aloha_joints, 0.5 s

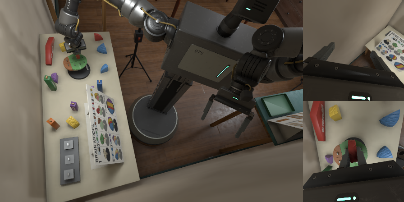R joints 64 109 -119 107 -49 -18 45, 47 -689 971, -23 -20 -95, -66 75 0, 20. L joints 156 5 -99 135 -71 10 14, 413 59 1430, 71 0 -71, -31 -90 -32, 110. Torso joints 919. Base. Camera 661 -237 1955, -43 8 -90, -27 94 21
[2.723, 0.090, -1.725, 2.355, -1.230, 0.174, 0.236, 1.00, 1.117, 1.900, -2.070, 1.866, -0.855, -0.322, 0.778, 0.18, 0.919, 0.000, 0.000, 0.000]

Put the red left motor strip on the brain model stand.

[2.724, 0.090, -1.725, 2.356, -1.231, 0.174, 0.237, 1.00, 1.117, 1.890, -2.081, 1.860, -0.846, -0.322, 0.784, 0.00, 0.919, 0.000, 0.000, 0.000]
